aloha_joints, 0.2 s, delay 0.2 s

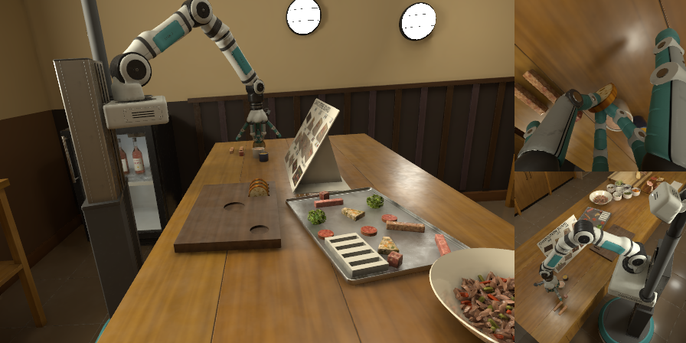R joints -23 49 95 0 36 129, 577 225 69, 0 0 -100, -27 -96 0, 9, tips 0 -13 146, 104 -34 136, 7 10 146, -6 10 146, -104 -34 137. Torso joints 878. Base. Camera 163 -1274 402, 24 92 -30, 96 -27 -7
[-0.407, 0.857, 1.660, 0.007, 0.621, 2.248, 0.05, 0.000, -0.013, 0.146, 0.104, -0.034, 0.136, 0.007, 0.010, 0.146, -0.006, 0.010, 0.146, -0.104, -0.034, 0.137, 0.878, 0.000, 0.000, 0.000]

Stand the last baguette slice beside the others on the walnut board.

[-0.318, 0.705, 1.815, -0.048, 0.644, 2.204, 0.00, 0.000, -0.004, 0.141, 0.094, -0.030, 0.143, 0.003, 0.005, 0.143, -0.003, 0.004, 0.143, -0.097, -0.032, 0.142, 0.878, 0.000, 0.000, 0.000]
